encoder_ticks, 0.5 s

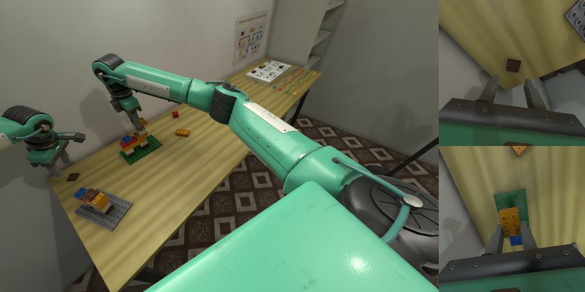R joints 83 7 -70 58 -107 101 123, 729 -17 136, 1 0 -100, -96 -27 -1, 31. L joints 95 35 -106 80 -96 84 -67, 705 269 67, 9 22 -97, -92 40 1, 48. Torso joints 519. Base. Camera 125 -40 549, 58 -35 -73, -51 -86 0
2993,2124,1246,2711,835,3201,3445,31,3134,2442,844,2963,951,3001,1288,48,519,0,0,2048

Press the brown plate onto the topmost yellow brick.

2983,2125,1241,2713,831,3191,3446,21,3090,2435,833,2947,924,2960,1294,48,519,0,0,2048
